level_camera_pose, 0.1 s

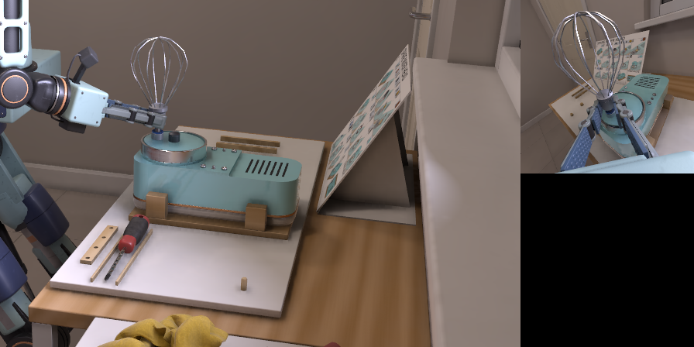R -172 455 1451, 74 33 59, 62 -1 -78, 24. Base. Camera 1366, 2 35 93, 100 -6 0
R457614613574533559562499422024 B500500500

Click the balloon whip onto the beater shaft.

R457614613574532559562499422000
